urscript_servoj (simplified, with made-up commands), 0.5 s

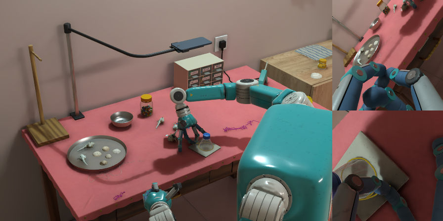R joints 62 54 -55 75 -78 104 -122, 457 -307 16, -46 23 -86, 77 -38 -51, 0, tips 0 -5 114, 76 0 122, 0 3 115, -85 0 118. L joints 8 37 -9 134 -112 49 -110, 417 148 120, 54 -81 -24, -83 -56 1, 0, tips 0 6 123, 12 0 124, 0 -6 122, 17 0 79. Torso joints 324. Camera -106 1186 1106, 36 -78 -50, -91 -42 0
right: servoj([1.0768, 0.9461, -0.9592, 1.3005, -1.3587, 1.8071, -2.1278])
right: rq_move(255)
right: set_thumb([0.000, -0.005, 0.114])
right: set_index([0.076, 0.000, 0.122])
right: set_middle([0.000, 0.003, 0.115])
right: set_ring([-0.085, 0.000, 0.118])
left: servoj([0.1340, 0.6374, -0.1512, 2.3369, -1.9592, 0.8507, -1.9206])
left: rq_move(255)
left: set_thumb([0.000, 0.006, 0.123])
left: set_index([0.012, 0.000, 0.124])
left: set_middle([0.000, -0.006, 0.122])
left: set_ring([0.017, 0.000, 0.079])
set_torso([0.324])

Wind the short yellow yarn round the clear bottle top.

right: servoj([1.0770, 0.9459, -0.9585, 1.2999, -1.3583, 1.8070, -2.1269])
right: rq_move(223)
right: set_thumb([0.000, -0.015, 0.111])
right: set_index([0.094, 0.000, 0.111])
right: set_middle([0.000, 0.016, 0.111])
right: set_ring([-0.095, 0.000, 0.111])
left: set_index([0.012, 0.000, 0.123])
left: set_ring([0.017, 0.000, 0.080])
